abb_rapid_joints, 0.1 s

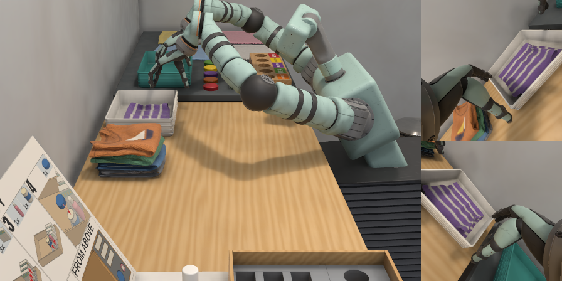R joints 147 62 -86 84 119 -94 77, 685 -113 156, 0 0 -100, 99 13 0, 81, tips 12 -11 103, 18 89 104, 3 89 106. L joints 135 58 -65 84 115 -109 84, 683 106 157, 0 0 -100, -99 12 0, 81, tips 13 11 103, 18 -88 105, 3 -90 105. Torso joints 15. Base. Camera 556 1690 662, 0 -92 -40, -100 0 0
T_ROB_R: MoveAbsJ [147.3,61.7,-85.6,84.1,118.9,-94.1,76.9], vmax, fine, tool0;
T_ROB_R: g_MoveTo 80.6;
T_ROB_R: Set_thumb [12.4,-10.7,103.1];
T_ROB_R: Set_index [18.1,89.1,103.9];
T_ROB_R: Set_middle [3.0,89.5,105.6];
T_ROB_L: MoveAbsJ [135.0,58.0,-65.0,83.7,114.9,-109.5,84.3], vmax, fine, tool0;
T_ROB_L: g_MoveTo 80.6;
T_ROB_L: Set_thumb [12.5,10.8,103.1];
T_ROB_L: Set_index [18.1,-87.7,104.7];
T_ROB_L: Set_middle [3.4,-89.7,105.4];
Set_torso [15.1];
Set_base [0.0,0.0,0.0];

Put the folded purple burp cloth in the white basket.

T_ROB_R: MoveAbsJ [146.4,61.5,-85.3,84.1,118.7,-94.0,76.9], vmax, fine, tool0;
T_ROB_R: Set_thumb [12.5,-10.2,102.7];
T_ROB_R: Set_index [18.1,89.2,103.9];
T_ROB_R: Set_middle [3.0,89.4,105.6];
T_ROB_L: MoveAbsJ [134.2,57.8,-64.8,83.7,114.7,-109.3,84.2], vmax, fine, tool0;
T_ROB_L: Set_thumb [12.5,10.1,103.6];
T_ROB_L: Set_index [18.1,-89.4,104.6];
T_ROB_L: Set_middle [3.4,-89.9,105.4];
Set_torso [19.1];
Set_base [0.1,-0.1,0.0];
